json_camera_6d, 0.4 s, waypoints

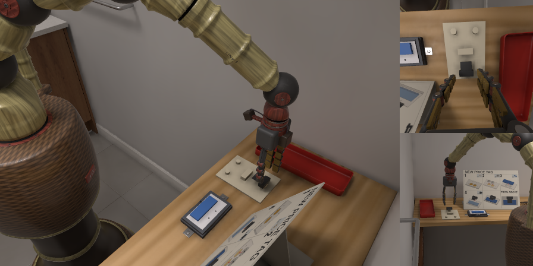R 196 111 877, 2 76 64, 66 -49 56, 55. Camera 729, -2 -77 -64
{"arm": {"position": [0.196, 0.111, 0.877], "rotation": [-0.748, -0.415, 0.519, 0.664, -0.494, 0.561], "gripper": 0.055}}

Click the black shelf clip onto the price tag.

{"arm": {"position": [0.197, 0.132, 0.895], "rotation": [-0.747, -0.414, 0.520, 0.664, -0.495, 0.561], "gripper": 0.055}}
